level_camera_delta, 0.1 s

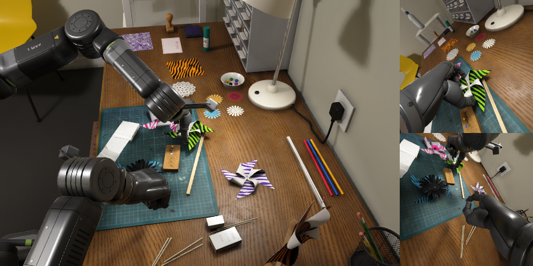R -113 615 438, 0 100 0, 68 0 74, 0, tips 33 78 94, 29 110 121, 5 40 64, -10 37 59, -22 38 55. L -38 666 738, 9 99 6, -9 6 -99, 37, tips 15 -11 124, 15 -82 125, 6 -44 73, -10 -40 65, -21 -39 58. Camera 1454, 0 68 74, 100 0 0

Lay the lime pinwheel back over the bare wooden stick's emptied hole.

R500500501t500500500i500499501m501501500r500500500l500500500 L501489501500500500501t500500500i500500500m500500501r500500500l499500499
